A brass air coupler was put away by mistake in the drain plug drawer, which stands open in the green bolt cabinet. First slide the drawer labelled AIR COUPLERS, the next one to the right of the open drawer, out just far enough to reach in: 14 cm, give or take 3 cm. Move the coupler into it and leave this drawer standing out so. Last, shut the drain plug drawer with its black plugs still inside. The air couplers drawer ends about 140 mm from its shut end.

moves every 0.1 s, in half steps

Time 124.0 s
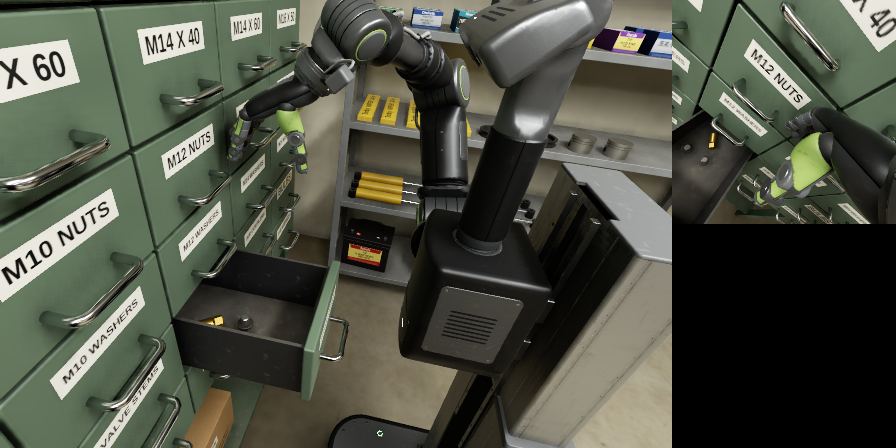C534 R479557374500600500402500518083t516498613i525600610m507602614r489602610l471598591e552538426

R500500497
hold
Rr499492502l500498501
Rr498467499l501481506
Ri501500500r499446480l502457498
Rr500454457l503450477
Rr501477456l503466463
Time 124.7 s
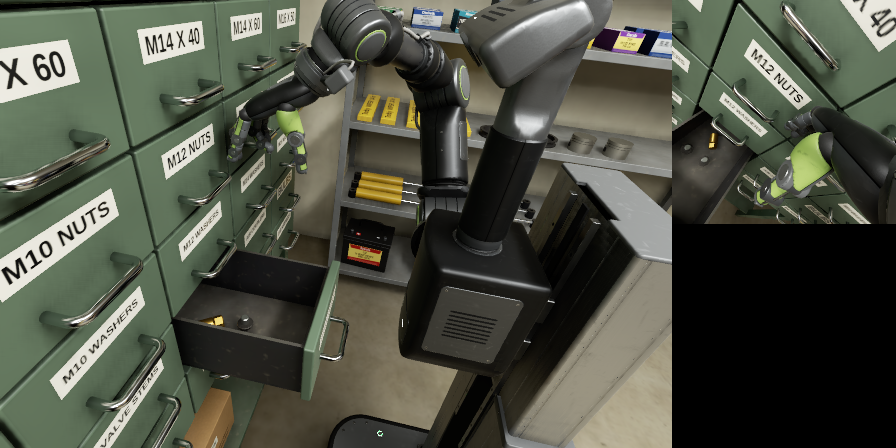C534 R479557373500600500402500518083t516498613i526600610m507602614r487549593l473557590e552538426

Rr501497471l501487469
hold
Rl500500495
R506496512499498504500t500506500i500495502m500494500
R514492532496496512500t500512500i500490503m500488500
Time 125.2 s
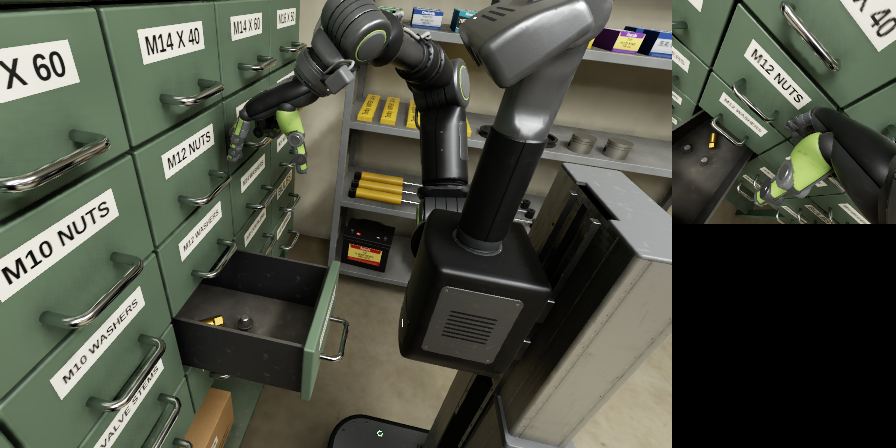C534 R479557374499600500402499518083t516499613i526599610m507601614r488546564l474544559e553538427

R521486560493492524500i500490503m500488500e519564577
R522480582490490532500t500510500i500490502m500488500e515596596
R522478592489488536500t500511500i500489502m500488500e517612593
R525478589490490537500t500511500i500490501m500488500e526616577
R530476575494494540500t500510500i500491501m500488500e531608557
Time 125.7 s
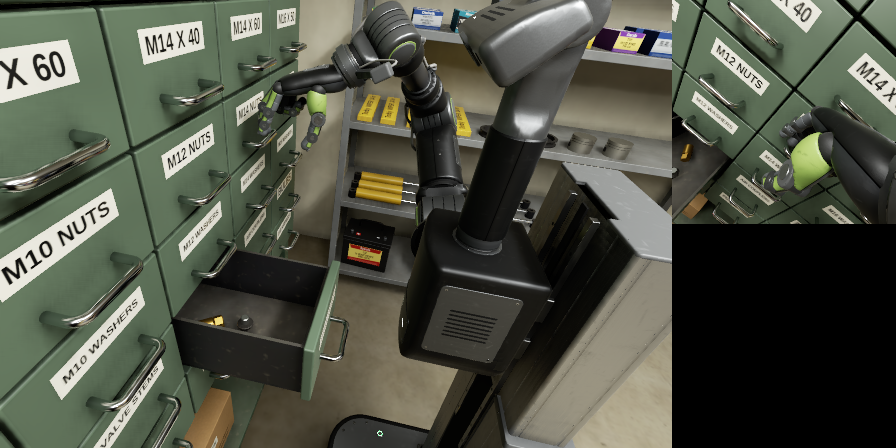C534 R484553392474596491404475511050t516516614i526583614m506582614r488546564l474544558e559560447

R534476559497498542500t500509500i500491501m500495500e532598538
R533470540500500542500t500502500i500496500e530578524
R526466526501504540500t501508498i499498500m500495499r500500499l500500499e527558514
R515462513503506537500t500502500m500498500e516538509
R504464505503508534500t500503500i500499500
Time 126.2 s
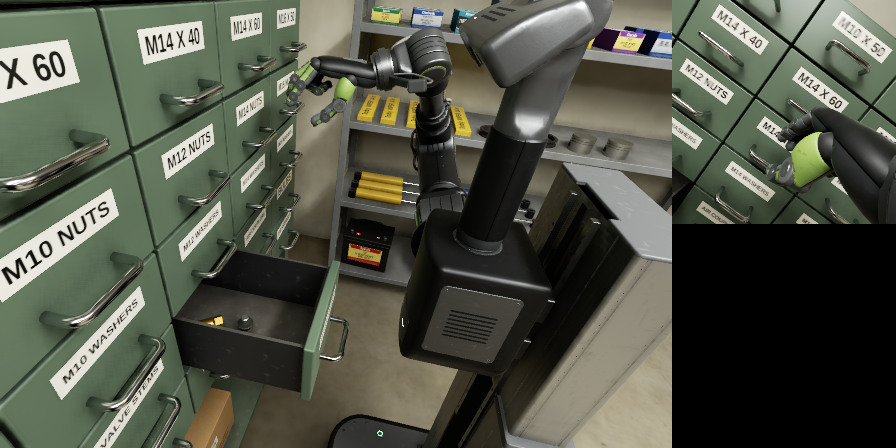C534 R491545403442581491418443512033t517526613i525576614m506573614r488546563l474544558e565578453

R493468503503508527500i500497500
R486472502504506522500t501510498i500496500m500495499r500500499
R486480500502504514500t500501500i500501500m501500500r500500501l500500501
Rt500505499i500499500m500498499r499500500
Rt499496501m500502500r500500501
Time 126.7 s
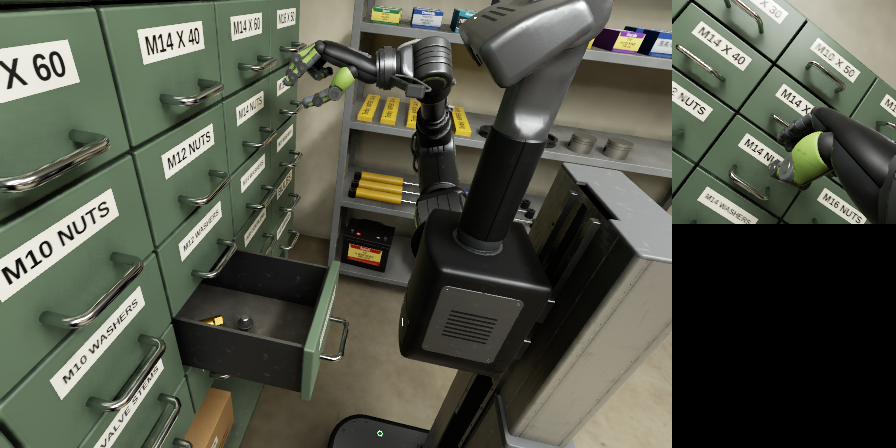C534 R488539404430571496429431514027t517530613i525574614m507572614r488546563l474543558e565578453

hold
Ri500501500
hold
hold
R498498496
hold
hold
R500500497
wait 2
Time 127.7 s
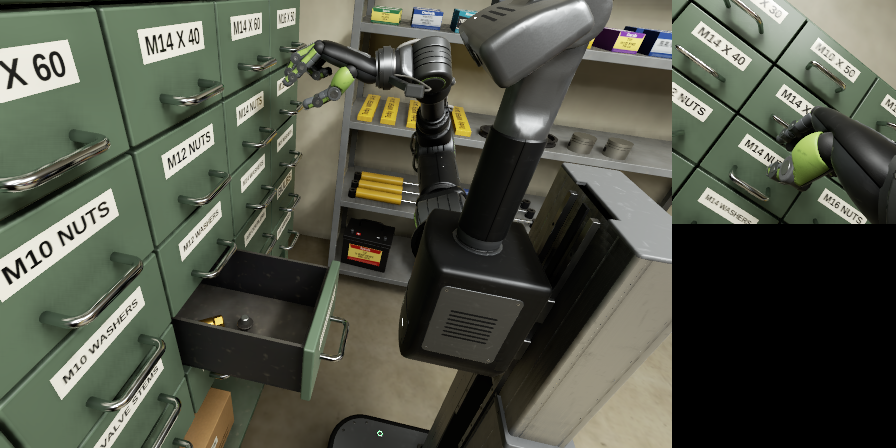C534 R488539403430571496429431514030t516527613i525573614m507573614r488546564l474544558e565578453

hold
R500504497
R500512497e502514501
R500520497e500524500
R498528499e500534500
R500536497e500540500
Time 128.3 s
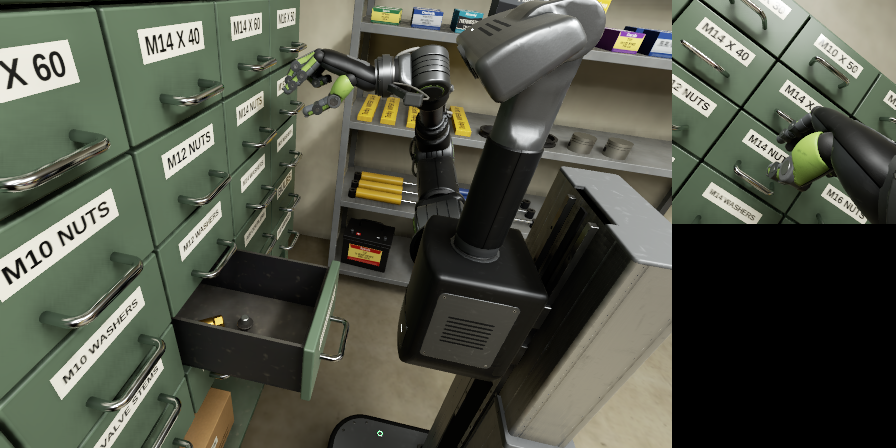C534 R488543403430571496429431514030t516527613i525573614m507573614r488546564l474544558e565582453

R500544497e500546500
R500552497e502554501
R500558497e503560502
R500564497e506564502
R500560497e504562501
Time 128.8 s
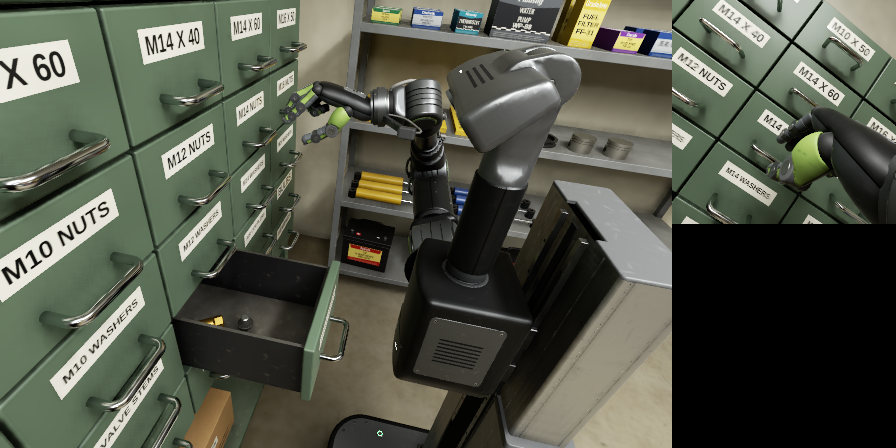C534 R488556403430571496429431514030t516527613i525573614m507573614r488546564l474544558e566595453

R498552499e502556501
R500552497e500554500
R498550499e500552500
R500550497e500552500
R500548497e500552500
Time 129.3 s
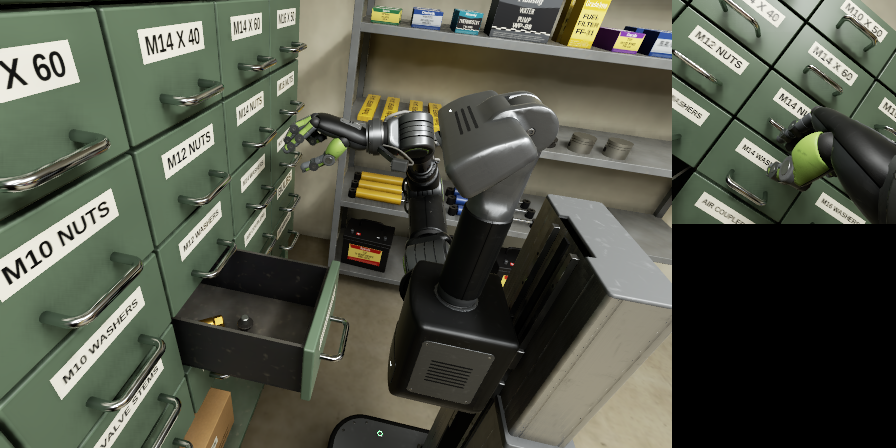C534 R488569403430571496429431514030t516527613i525573614m507573614r488546564l474544558e566608453

R500550497e500552500
R498550499e502554501
R498552499e502554501
R500548497e500552500
R500548497e500550500
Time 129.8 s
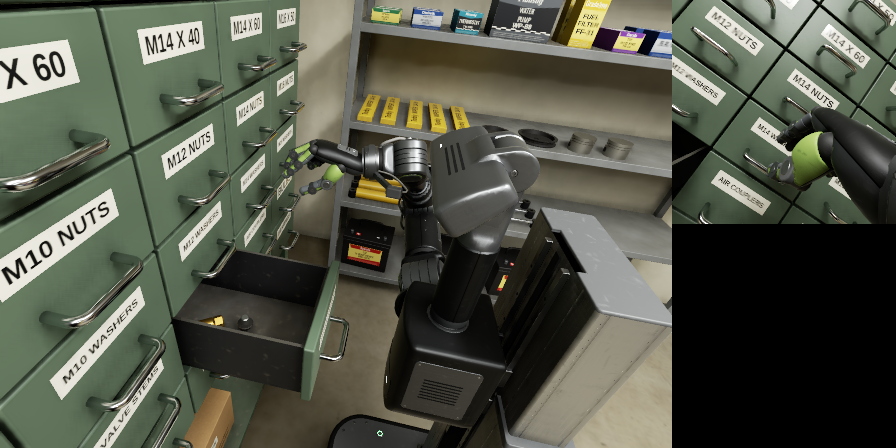C534 R488581403430571496429431514030t516527613i525573614m507573614r488546564l474544558e566620453

R500548497e500552500
R500550497e502552501
R500550497e502552501
R500548497e502552501
R498550499e500554500
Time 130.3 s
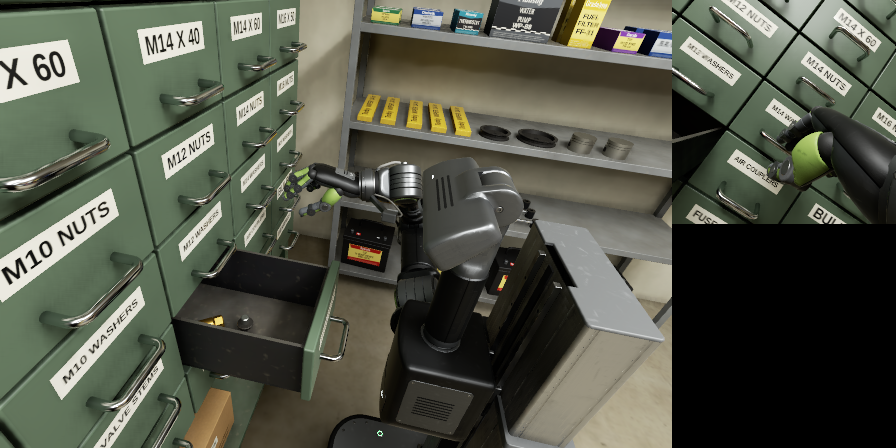C534 R488592403430571496429431514030t516527613i525573614m507573614r488546564l474544558e566632453

R498552499e500554500
R498552499e502554501
R500548497e502552501
R500548497e500552500
R500550497e500554500
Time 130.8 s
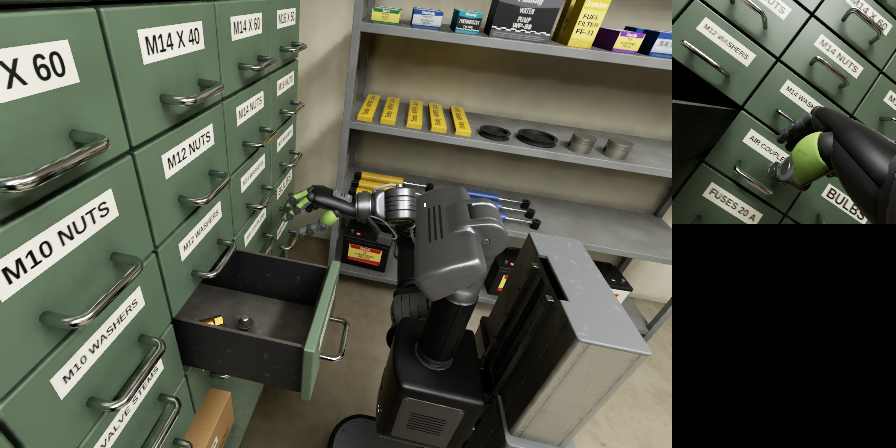C534 R488606403430571496429431514030t516527613i525573614m507573614r488546564l474544558e566645453

R498552499e502554501
R498548499e500550500
R500542497e498546499
R500532497e496538499
R501522498e499530502
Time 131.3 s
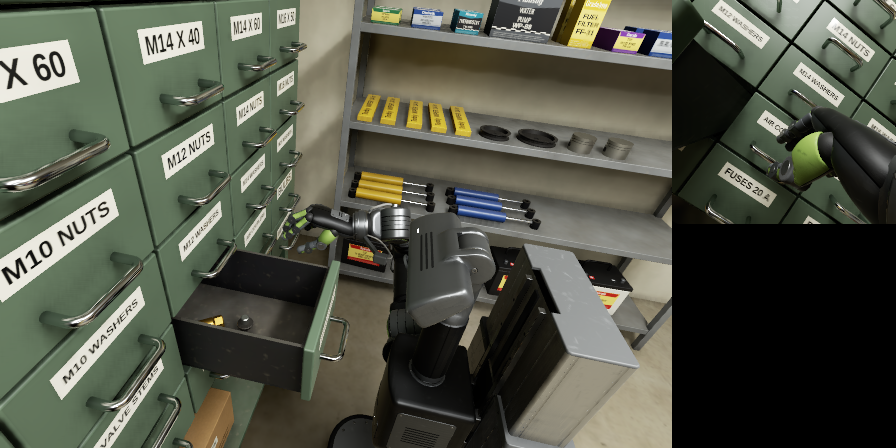C534 R488617403430571496429431514030t516527613i525573614m507573614r488546564l474544558e565656453

R500516500e502520501
Re499510502
hold
hold
R500500497
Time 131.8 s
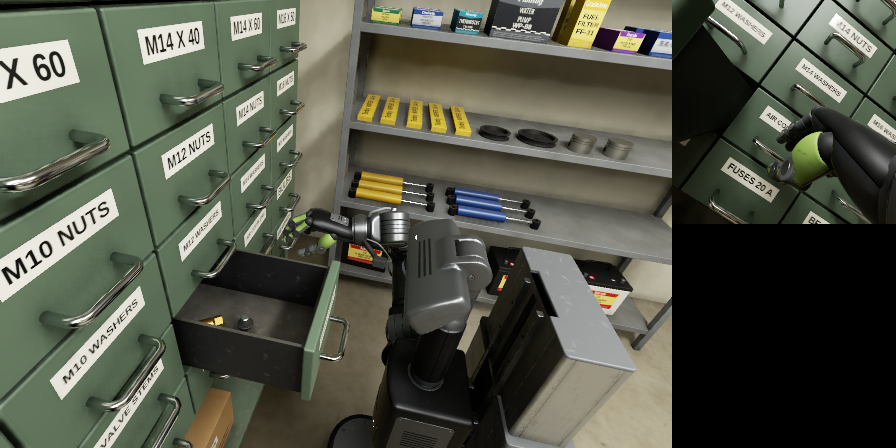C534 R488619403430571496429431514030t516527613i525573614m507573614r488546564l474544558e565658453

hold
hold
R479504502
R457510506
R441522510500498500500
R443530508
